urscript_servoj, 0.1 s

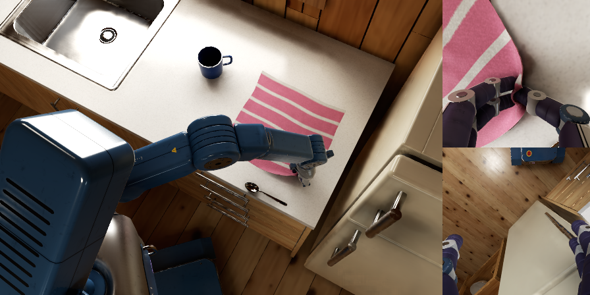R joints 161 0 87 0 -73 -90, 546 -225 331, 0 0 -100, 0 100 0, 126, tips 0 -75 146, 12 74 147, -12 74 147. L joints 119 -3 75 -6 -43 97, 631 226 15, 0 10 -100, 0 -100 -10, 0, tips 0 7 141, 12 -6 143, -12 -7 143. Torso joints 787. Camera 368 -143 1316, 4 37 -93, 96 -26 -6
servoj([2.8059, -0.0004, 1.5102, 0.0004, -1.2793, -1.5707]) # right
rq_move(0) # right
set_thumb([0.000, -0.075, 0.146]) # right
set_index([0.012, 0.074, 0.147]) # right
set_middle([-0.012, 0.074, 0.147]) # right
servoj([2.0757, -0.0512, 1.3077, -0.1091, -0.7553, 1.6957]) # left
rq_move(255) # left
set_thumb([0.000, 0.007, 0.141]) # left
set_index([0.012, -0.006, 0.143]) # left
set_middle([-0.012, -0.007, 0.143]) # left
set_torso([0.787])

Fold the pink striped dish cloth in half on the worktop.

servoj([2.8069, -0.0008, 1.5114, 0.0007, -1.2790, -1.5707]) # right
servoj([2.1090, -0.0425, 1.3204, -0.1110, -0.7746, 1.6872]) # left
set_thumb([0.000, 0.002, 0.140]) # left
set_index([0.012, -0.002, 0.142]) # left
set_middle([-0.012, -0.003, 0.142]) # left
